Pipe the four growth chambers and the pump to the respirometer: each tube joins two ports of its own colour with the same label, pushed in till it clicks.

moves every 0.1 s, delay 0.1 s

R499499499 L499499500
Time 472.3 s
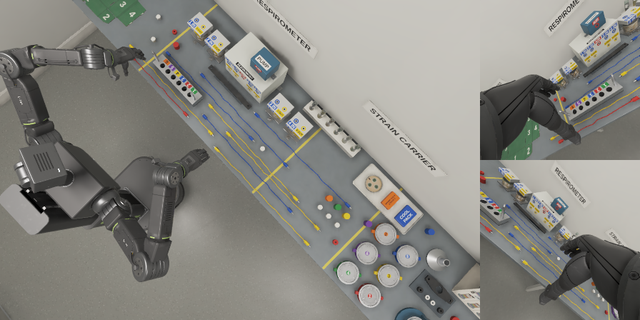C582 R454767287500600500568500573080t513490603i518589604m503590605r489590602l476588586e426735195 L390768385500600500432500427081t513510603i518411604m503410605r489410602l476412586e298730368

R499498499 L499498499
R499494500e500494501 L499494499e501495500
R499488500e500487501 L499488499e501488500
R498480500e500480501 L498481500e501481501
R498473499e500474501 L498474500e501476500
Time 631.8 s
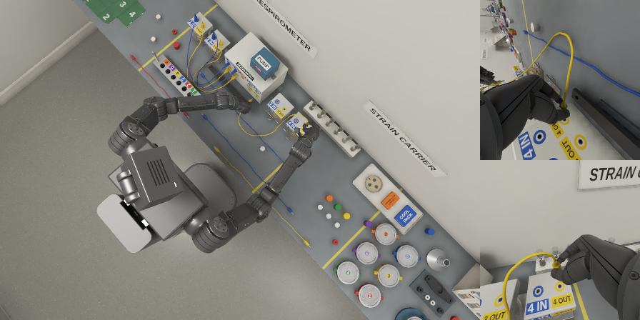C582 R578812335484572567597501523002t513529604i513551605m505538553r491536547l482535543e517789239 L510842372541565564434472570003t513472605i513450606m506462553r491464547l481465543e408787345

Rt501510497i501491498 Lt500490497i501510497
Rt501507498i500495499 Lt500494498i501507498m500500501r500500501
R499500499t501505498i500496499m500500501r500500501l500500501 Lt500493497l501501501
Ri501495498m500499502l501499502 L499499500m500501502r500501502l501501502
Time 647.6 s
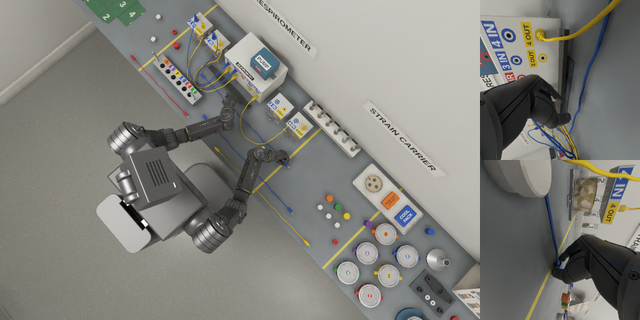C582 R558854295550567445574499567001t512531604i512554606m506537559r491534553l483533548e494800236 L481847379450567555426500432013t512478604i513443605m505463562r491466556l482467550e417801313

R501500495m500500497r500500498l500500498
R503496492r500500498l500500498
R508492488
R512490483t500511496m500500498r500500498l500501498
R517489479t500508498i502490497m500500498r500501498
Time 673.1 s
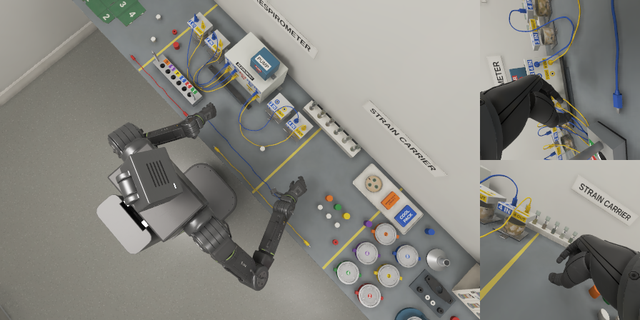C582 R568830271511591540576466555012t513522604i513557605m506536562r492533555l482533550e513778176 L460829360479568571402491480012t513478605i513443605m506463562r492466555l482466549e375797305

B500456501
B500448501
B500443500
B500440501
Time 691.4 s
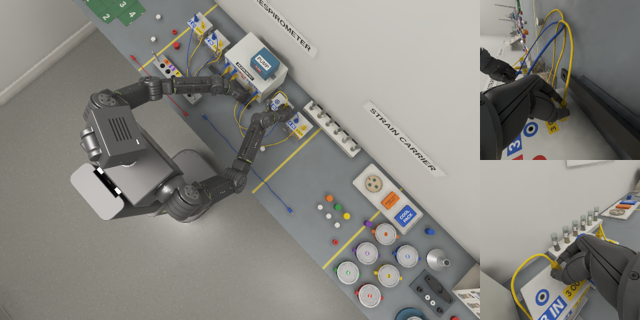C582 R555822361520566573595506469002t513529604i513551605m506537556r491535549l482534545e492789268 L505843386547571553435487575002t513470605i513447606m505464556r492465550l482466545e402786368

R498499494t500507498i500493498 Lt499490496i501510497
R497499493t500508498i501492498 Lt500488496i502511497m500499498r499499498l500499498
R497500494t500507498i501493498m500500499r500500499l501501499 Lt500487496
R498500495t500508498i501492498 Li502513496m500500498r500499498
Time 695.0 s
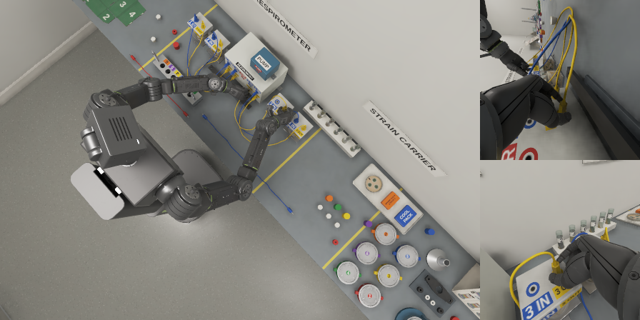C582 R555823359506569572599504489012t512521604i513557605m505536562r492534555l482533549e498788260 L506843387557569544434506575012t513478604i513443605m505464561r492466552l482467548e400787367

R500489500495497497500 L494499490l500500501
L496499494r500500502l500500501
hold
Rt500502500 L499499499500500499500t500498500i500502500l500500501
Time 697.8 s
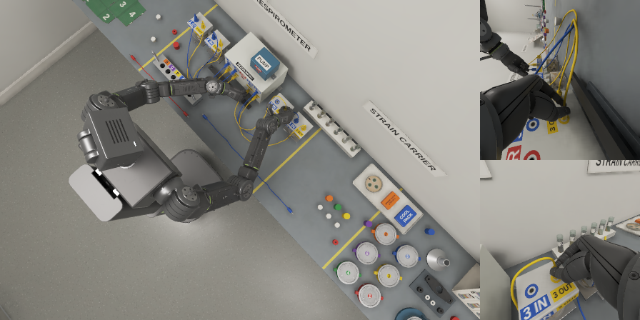C582 R555820358506572569600499492000t515531604i514546605m505537556r492535550l482534545e499786261 L505842385558568544432510573000t516468605i515454606m505463554r492466548l482466543e399788366

Rr500501498
R500506501 L506500507r500499499
R501505500m500501499 L508500509
L508500510
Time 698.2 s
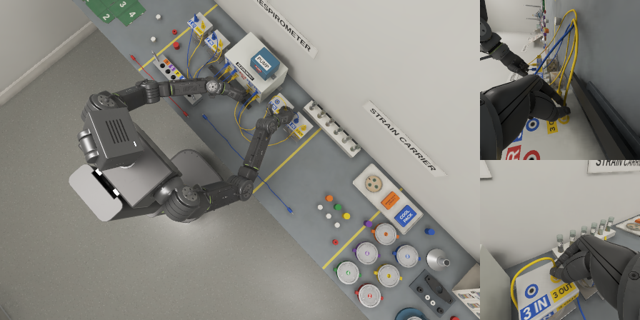C582 R555820358506572569600499492000t515531604i514546605m505537554r492536547l482535543e499786261 L505842385558568544432510573000t516468605i515454606m505463553r491465547l482465543e399788366

R501505501 L507500510
hold
L506500510
hold
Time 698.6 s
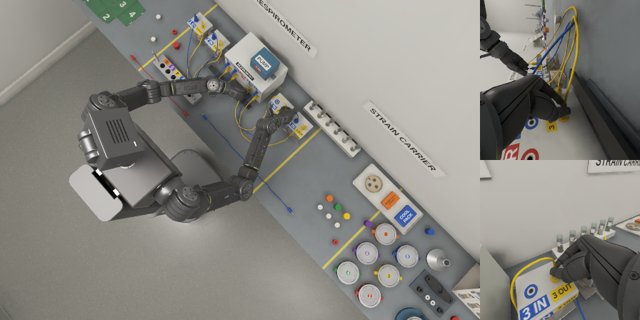C582 R555820358506572569600499492000t515531605i514546605m505538553r492536547l482535543e499786261 L506843386558568544433510573000t517469605i515455606m505463553r491465547l482465543e400788365

hold
R500505501
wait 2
R500509501 L501499504
R500513501 L498499500
R500514501 L497500500
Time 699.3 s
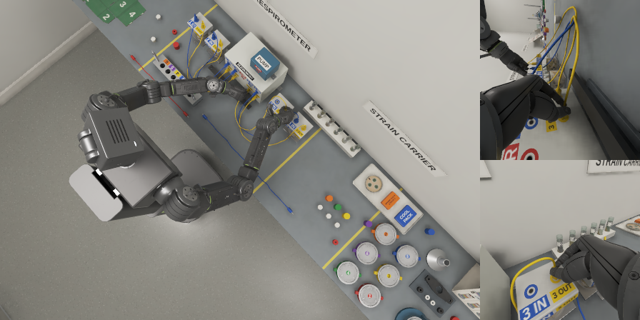C582 R555820358506572569600499492000t515531605i514546605m505538553r492536547l482535543e499786261 L506843386558568544433510573000t516469605i515454606m505463553r491465547l482465543e400788365

R499514501 L498500500
R499513501
Rt497509497i501494498
Rt497511497i501493498
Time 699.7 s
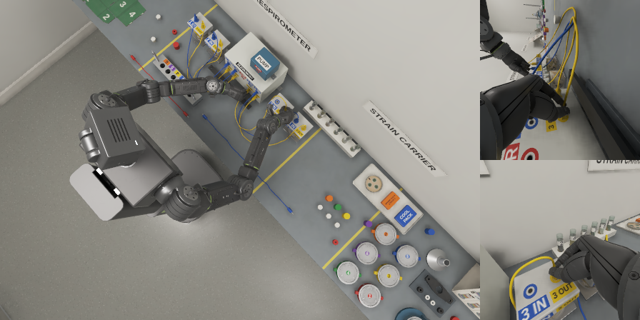C582 R556822358506572569600499492000t517530605i514545605m505538553r492536547l482535543e499786261 L505843386558568545432510573000t515468605i514453606m505463553r491465547l482465543e399788366

hold
Rt497510497i501494498r500500501
Rt497511496i501493497
hold
hold
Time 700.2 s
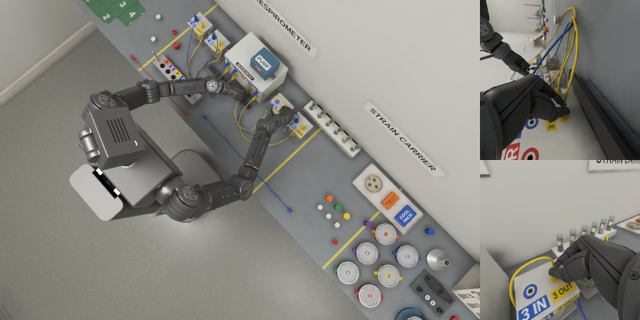C582 R556822359506572569600499492000t517529605i514544604m505538553r492536548l482535543e499786261 L505843386558568545432510573000t515468605i514453606m505463553r491465547l482465543e399788366

R498504500r499500499 L500499499
R498499500 L501499498r500499500
R497497500t496507498i500498499m500500501r500499501l500499501 L500499497t499494498i501507498m500500501r500500501l500500501
R497497500t496499499i499506500m500499505r500499504l501498504 L498498497t498503499i499497499m500500505r500501505l501502505
R497497499t497493500i499510501m500499507r500498506l501498506 Lt498509499i498490499l500502504
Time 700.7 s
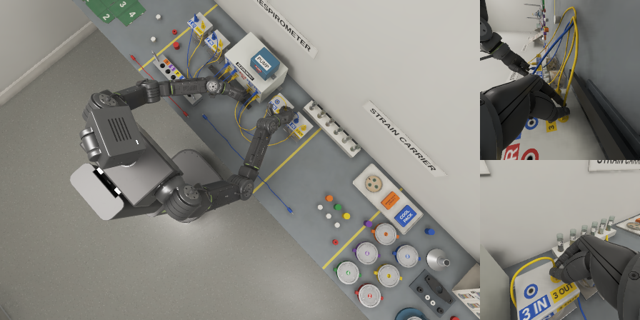C582 R555821359506573568600500492000t515530604i514546605m505538554r491535548l481534544e499787261 L505843385558568545432510573000t514469605i514454606m505463554r492464548l482465544e398788366

R498495498t498492500i499510501m500500504r500499505 L497498497t498509499i498489499m500501507r500501506l500501505e498498504
R498489493t498492500m500500502r500499504l500500503 L495496496t499507500l500501503
R498480485500499500500t500497500m500500502r500500502e508496483 L492493495500499500500i500497500r500501503
R498469473501497498500e513494467 L487486495500498501500m500500501
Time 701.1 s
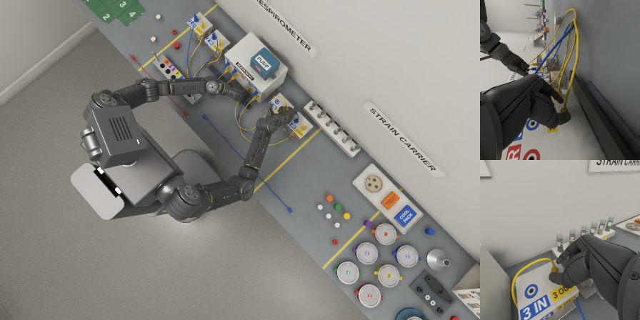C582 R555820358506573568600500492012t512522604i513556606m505537560r491534555l482533550e499787260 L505842385558568545432510573012t512478604i513443605m505464562r492466554l482467549e397788367

R499461460501494496500m500500502 L483478496499496501500r500500501
R500460449501489492500 L479469500499493502500
R500465442501486489500 L477463506498490502500t500499500
R500475441501483485500 L476460512498487503500
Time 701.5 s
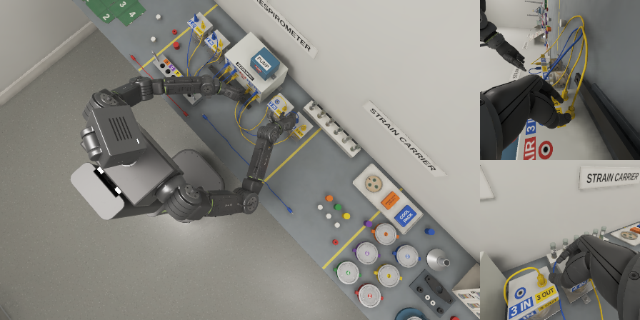C582 R555809346505572569600495499012t513522604i513557606m505537562r491534555l482533550e503785247 L500836384555569547429510569013t512479604i513443605m505464562r492466556l482468550e390788368

R499486443501482483500 L476461517498484503500
R497498446499482482500 L476464519498482504500
R496506449498483481500 L475467520499481504500
R492513450496484480500 L474472518499480504500
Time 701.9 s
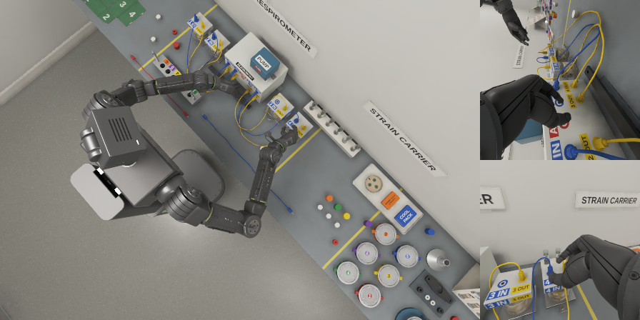C582 R555805328505571570596477516012t513522604i513557606m505537562r491534555l482533550e505778225 L492824389544572553418509557012t512478604i513443605m505464562r492466556l482468550e383790366

R489518450494487479500 L473476516499480504500
R485523450492490479500 L471482512499479503500
R482527451490493478500 L470488508500479503500
R480530453488496478500e457513471 L468494504500479503500
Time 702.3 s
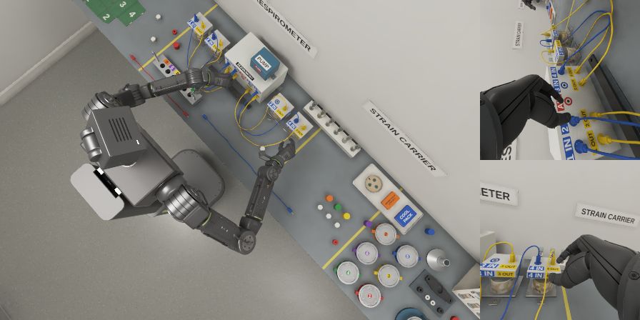C582 R553810313511574567586459531012t513522604i513557606m505537562r491534555l482533550e500775210 L484817394529575560408506538012t512478604i513443605m505464562r492466556l482468550e379793362

R478531455487499478500e450517477 L468499500501479503500
R476531457485502479500 L467504497501480503500
R475531458484504480500 L467508494502480503500
R475530461483505481500 L466511493502480503500
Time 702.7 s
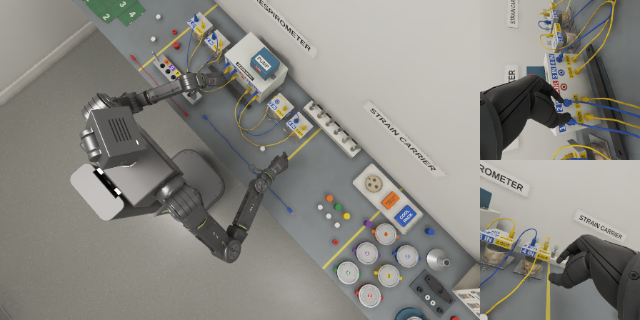C582 R547820299528578556574445539012t513522604i513557606m505537562r491534555l482533550e486779201 L473816395513575565402503517012t512478604i513443605m505464562r492466556l482468550e375797354

R476528463482506483500 L465514492502480503500
R477526467482507485500 L466515491502481503500
R479524471482507487500e462508498 L468515491502483503500
R484518478485505490500e474505498 L475513492502486502500
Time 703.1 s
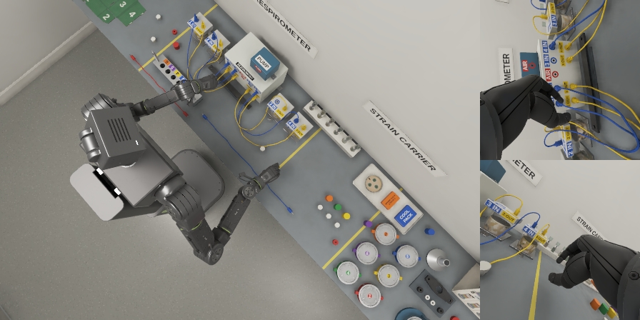C582 R540829287545580539566440546012t513522604i513557606m505537562r491534555l482533550e468785199 L462820392497574568400500496012t512478604i513443605m505464562r492466556l482468550e371800343

R488513485488504493500 L481510494501490501500
R493507492 L489506496501494501500
hold
hold
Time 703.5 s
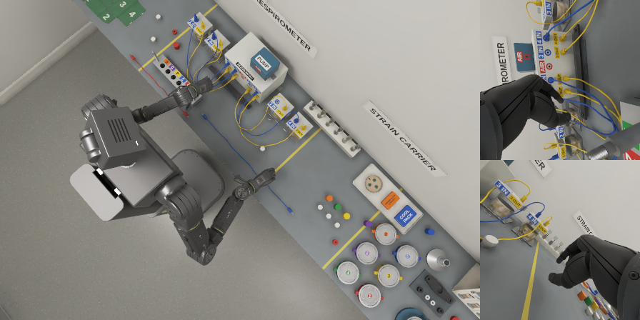C582 R537833281553580527563441550012t513522604i513557606m505537562r491534555l482533550e461786198 L456823391489573568401499485012t512478604i513443605m505464562r492466556l482468550e369802335

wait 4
L499500500
L499500501
hold
hold
hold
B500499500
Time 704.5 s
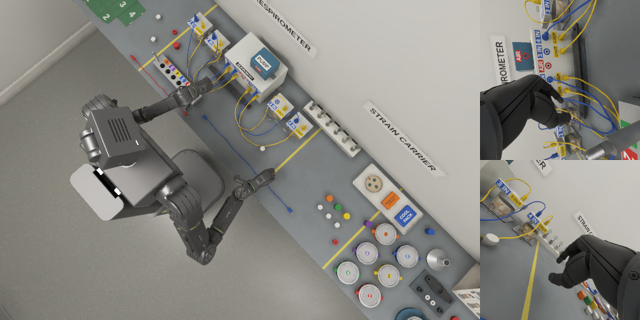C582 R537833281553580526564441550012t513522604i513557606m505537562r491534555l482533550e461786198 L456824391488572568401498485012t512478604i513443605m505464562r492466556l482468550e369802335

B500493500
B500481500
B500467500
B500455500
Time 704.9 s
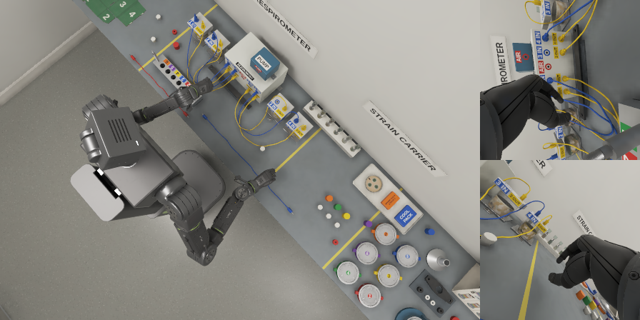C582 R538833280553580526563441551012t513522604i513557606m505537562r491534555l482533550e463786196 L457824389489573568401499485012t512478604i513443605m505464562r492466556l482468550e371802332

B500447500
B499444500
B499445500
B500450501
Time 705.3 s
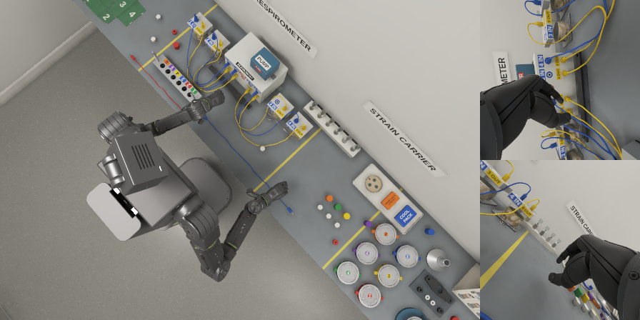C582 R554834263553581526564442550012t513522604i513557606m505537562r491534555l482533550e477786181 L473823373488572568401498485012t512478604i513443605m505464562r492466556l482468550e386802317

B500458501
B500469500
B500483500
hold
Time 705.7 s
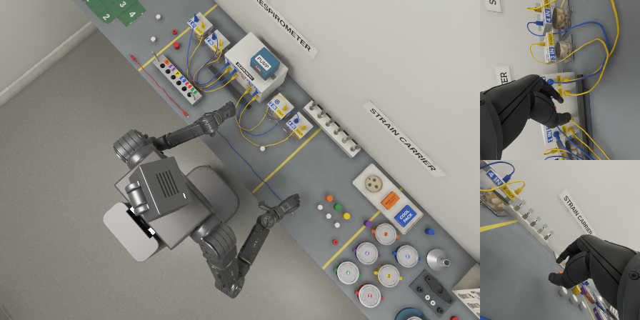C582 R566834250553581527564442550012t513522604i513557606m505537562r491534555l482533550e490786167 L485823359488572568401498485012t512478604i513443605m505464562r492466556l482468550e398802304

hold
hold
hold
R502501497500500500500
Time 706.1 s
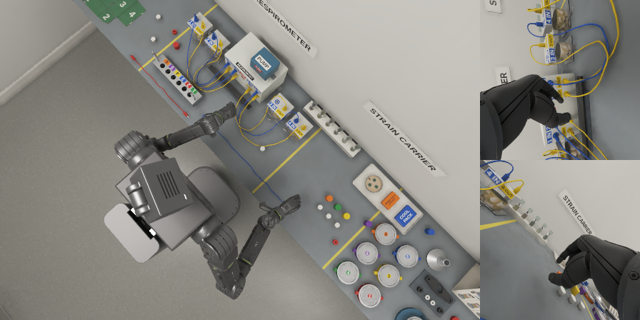C582 R566833250553580526563441551012t513522604i513557606m505537562r491534555l482533550e491786167 L485824360488573568401498485012t512478604i513443605m505464562r492466556l482468550e399802303

hold
hold
R498499501
hold
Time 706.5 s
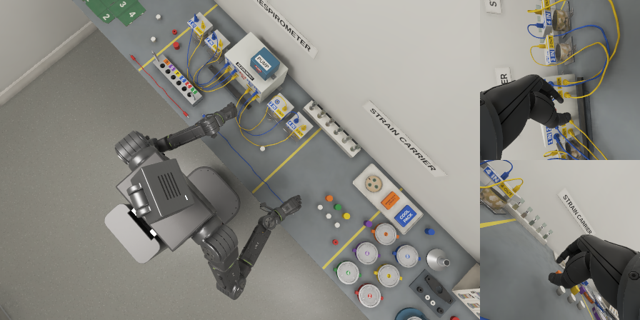C582 R567834250553580527563442551012t513522604i513557606m505537562r491534555l482533550e491786167 L486823359488572568401498485012t512478604i513443605m505464562r492466556l482468550e399802303

hold
hold
hold
R497491497498501499500 L497492500501498500500
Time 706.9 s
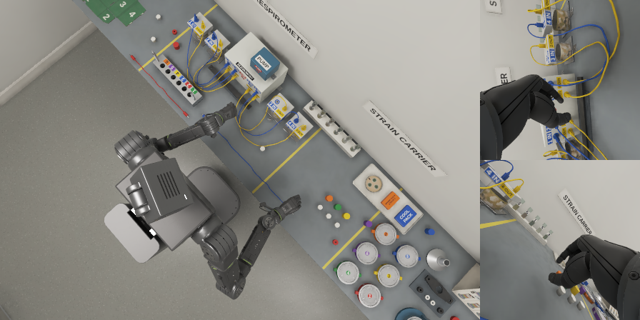C582 R567834250553580526563442551012t513522604i513557606m505537562r491534555l482533550e491786167 L486824359488572568401498485012t512478604i513443605m505464562r492466556l482468550e399802303

R493484493495501498500 L494486500502496500500
R486482486489502496500 L489485501504491500500
R480486480484504495500 L483490501506487499500e498501489
R477493476480505494500 L479498501507484499500e494500489
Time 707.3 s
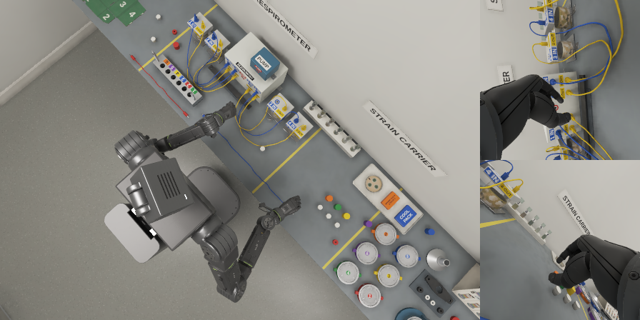C582 R565830248555581522563443553012t513522604i513557606m505537562r491534555l482533550e492784164 L485821359486571569402498481012t512478604i513443605m505464562r492466556l482468550e399802302

R476499476478505493500 L476505500507483499500e492500488
R479504479477505494500 L474511500507483500500e491500490
R484507483476505495500 L473515499506483500500e490499493
R490509488476506497500 L472518499504483500500e489499491
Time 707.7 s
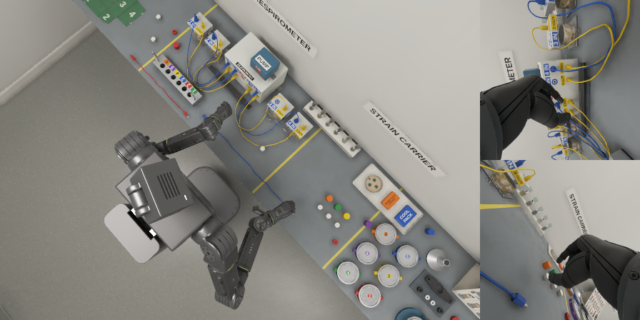C582 R559829240561579502562451561012t513522604i513557606m505537562r491534555l482533550e490780159 L477821359474567570407501464012t512478604i513443605m505464562r492466556l482468550e397802298

R495511491475506498500 L471520498502484500500
R500513496476506501500 L471521496501485500500
R504515499476506503500 L470523495499486500500
R509517502477506506500 L470525494498487500500
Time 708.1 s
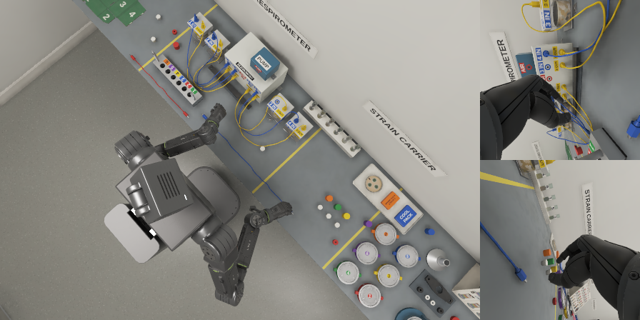C582 R557832236563575478565466568012t513522604i513557606m505537562r491534555l482533550e490782162 L468827359462564567414503449012t512478604i513443605m505464562r492466556l482468550e394802295

R511520503477506507500 L470528495497488500500
R512525505479505508500 L471535494497489500500
R512530505481505508500 L475540495497490500500
R509529505486504506500 L481538496498493500500
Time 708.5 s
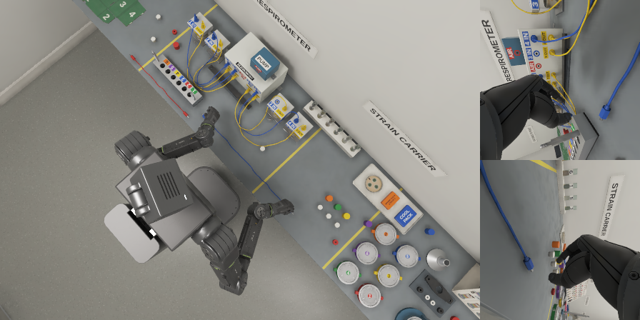C582 R560839236555570454571490569012t513522604i513557606m505537562r491534555l482533550e495790173 L458837357453566559423501437012t512478604i513443605m505464562r492466556l482468550e391801288

R505524503e508510519 L488530497e497499503
R502515501496501502500 L494519498499498500500e497499507
hold
hold
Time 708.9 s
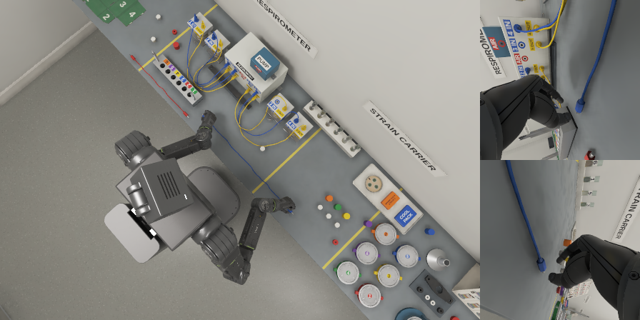C582 R562846237551567445574500568012t513522604i513557606m505537562r491534555l482533550e497793178 L454846356450567556426500433012t512478604i513443605m505464562r492466556l482468550e390801289

R499500500
hold
hold
R499505500 L499506500
R499511500 L499512499
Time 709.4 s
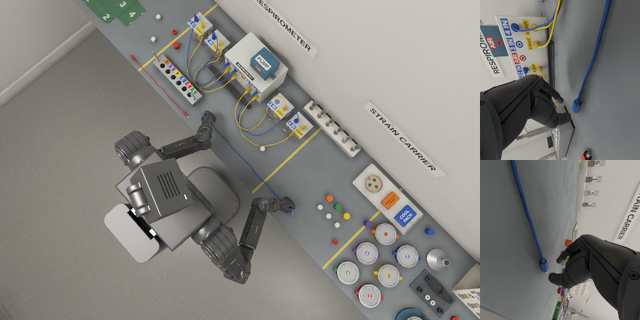C582 R562847237550567445574500568012t513522604i513557606m505537562r491534555l482533550e497793178 L454847356450567555426500433012t512478604i513443605m505464562r492466556l482468550e390801289

R499517500501501500500 L499517499e501500507
R499519500 L499519499e501501508
R499516500 L499517500
R499512500 L499513500
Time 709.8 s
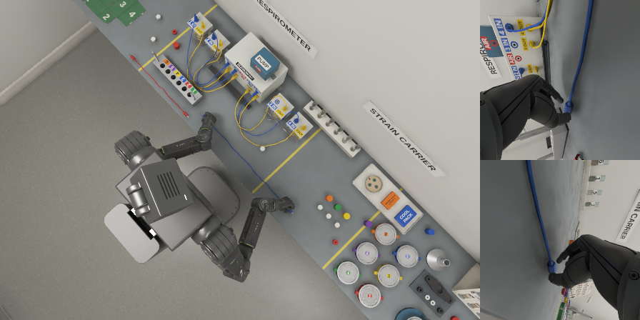C582 R562852237550567445574500567012t513522604i513557606m505537562r491534555l482533550e497794180 L454852355450567555426500433012t512478604i513443605m505464562r492466556l482468550e391801291

R499507500 L499508500
hold
hold
Rt501502500i501495499 Lt501498500i500502500
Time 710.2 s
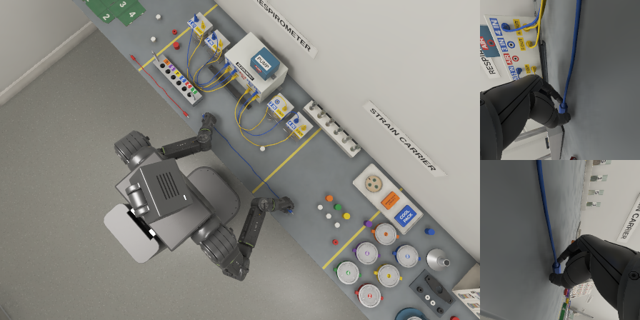C582 R562854237550567445574499567012t512522604i512557606m505537562r491534555l482533550e496795181 L454854355450567555426500433012t512477604i512443605m505464562r492466556l482468550e391801292

R500503500t501504501i501493500 Lt501496500i500504500
Rt501504500
Rt501505500i501493500 Lt501496500i500505500
Rt501506500i501490499 Lt501496500i501506500
